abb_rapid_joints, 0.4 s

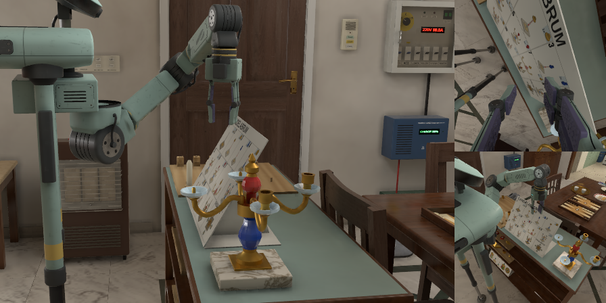R joints -40 115 53 109 50 112 -146, 535 -142 298, -1 -1 -100, 86 -51 -1, 43. Torso joints 617. Base. Camera 135 -1543 515, 28 94 -21, 96 -28 2
MoveAbsJ [-39.9,115.1,52.7,109.3,50.3,111.8,-145.7], vmax, fine, tool0;
g_MoveTo 43.5;
Set_torso [617.2];
Set_base [0.0,0.0,0.0];

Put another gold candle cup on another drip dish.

MoveAbsJ [-60.4,112.5,49.9,114.2,49.3,113.2,-130.7], vmax, fine, tool0;
Set_torso [618.2];
Set_base [0.0,0.2,0.0];
